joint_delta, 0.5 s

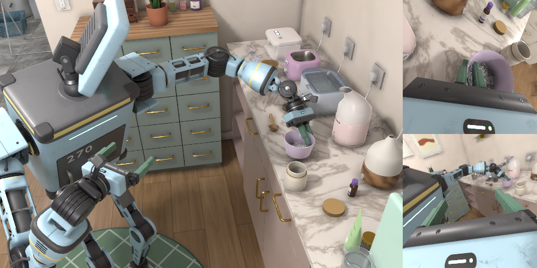R joints 77 16 -19 108 -65 81 -27, 419 -27 1176, -32 94 -8, 95 32 -8, 110. L joints 112 82 -99 69 -41 40 -46, 572 620 919, 72 -28 -63, -20 -96 20, 12. Torso joints 402. Camera 1103 -377 1792, -60 53 -60, 69 72 -6

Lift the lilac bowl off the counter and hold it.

R376489428538299370443500 L500567510727355430638496
